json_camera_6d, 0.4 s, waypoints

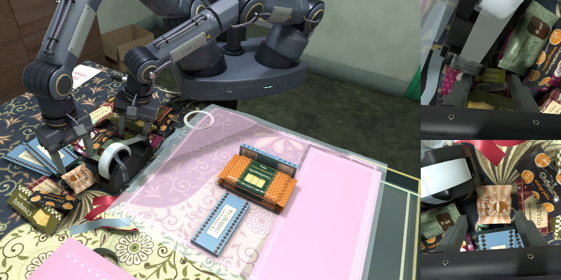R -329 49 771, -4 74 67, -63 50 -59, 68. L -219 -21 895, -26 71 66, -96 -26 -9, 54. Camera 1360, 5 -75 -66
{"right": {"position": [-0.329, 0.049, 0.771], "rotation": [0.774, 0.447, -0.449, -0.632, 0.497, -0.594], "gripper": 0.068}, "left": {"position": [-0.219, -0.021, 0.895], "rotation": [-0.106, 0.659, -0.744, -0.961, -0.261, -0.095], "gripper": 0.054}}

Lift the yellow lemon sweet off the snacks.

{"right": {"position": [-0.329, 0.049, 0.771], "rotation": [0.774, 0.447, -0.449, -0.632, 0.498, -0.594], "gripper": 0.068}, "left": {"position": [-0.222, -0.014, 0.901], "rotation": [-0.106, 0.658, -0.745, -0.960, -0.262, -0.095], "gripper": 0.054}}
